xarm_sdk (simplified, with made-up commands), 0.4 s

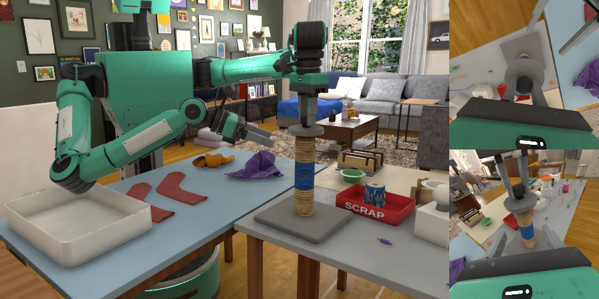R 662 133 883, 49 79 -38, 85 -53 0, 79. L 717 220 931, 0 0 -100, -98 19 0, 30. Base. Camera 1381 -404 1098, -84 47 -26, 50 87 -3
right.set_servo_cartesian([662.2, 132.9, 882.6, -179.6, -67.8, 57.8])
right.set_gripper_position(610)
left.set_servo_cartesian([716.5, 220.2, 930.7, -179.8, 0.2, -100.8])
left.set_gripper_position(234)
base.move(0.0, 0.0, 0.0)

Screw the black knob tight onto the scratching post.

right.set_servo_cartesian([662.1, 132.5, 882.8, -179.6, -67.9, 57.8])
left.set_servo_cartesian([716.3, 218.3, 930.3, -180.5, -0.1, -151.3])
left.set_gripper_position(10)
